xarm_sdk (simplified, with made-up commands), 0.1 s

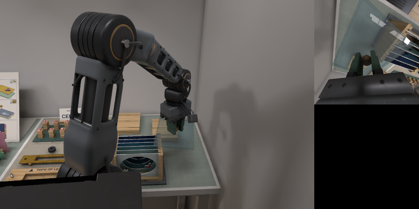R 350 -242 157, 1 -1 -100, -53 85 -2, 23. Camera -345 -112 632, 88 -8 -48, -9 -100 0
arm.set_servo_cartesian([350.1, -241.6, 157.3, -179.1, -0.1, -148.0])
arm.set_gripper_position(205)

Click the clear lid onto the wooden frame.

arm.set_servo_cartesian([343.1, -210.8, 156.9, -179.2, 0.2, -166.5])
arm.set_gripper_position(0)
